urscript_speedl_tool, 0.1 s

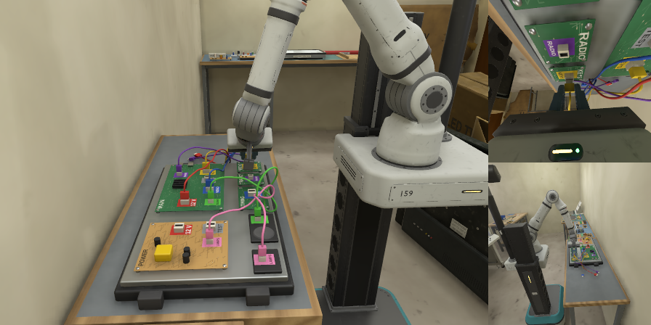R 10 384 912, -2 72 70, -100 1 -4, 19. Base. Camera 468, 0 41 91, 100 1 0

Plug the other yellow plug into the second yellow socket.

speedl(in_tool([0.009, 0.005, 0.017, 0.00, 0.00, 0.00]), a=5)
rq_move(255)
set_base([0.000, 0.000, 0.00])
